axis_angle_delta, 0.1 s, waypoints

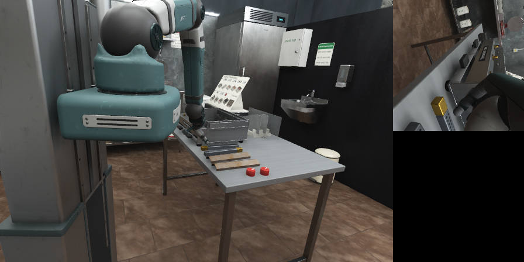R 276 552 857, 54 16 -83, -29 96 0, 20, tips 15 22 125, 16 71 126, 6 43 74. Base. Camera 170 -455 1205, 6 96 -29, 100 -4 6

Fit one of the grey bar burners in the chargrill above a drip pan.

position: -0.1 0.1 0.1; rotation: 0.99 0.02 0.10 0.3; gripper: 2.0; thumb: 0.0 0.0 0.0; index: 0.0 0.0 0.0; middle: -0.1 0.0 0.0
base: 5.5 0.1 1.2
